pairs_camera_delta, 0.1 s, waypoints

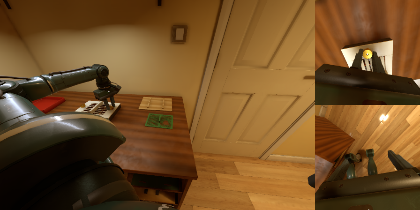R 365 178 178, 0 83 56, 71 40 -59, 110. L -276 10 622, 0 83 56, -54 47 -70, 25. Base. Head 45 34. Camera 414, 0 -83 -56

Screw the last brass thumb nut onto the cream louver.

R: position x=+0 y=+0 z=+0 | L: position x=+0 y=-1 z=+0 rotation rx=+0.0 ry=+14.2 rz=+9.5 grip=-5 | base forward=+0 left=+0 turn_left=-0.1 | head pan=-0.4 tilt=+0.0
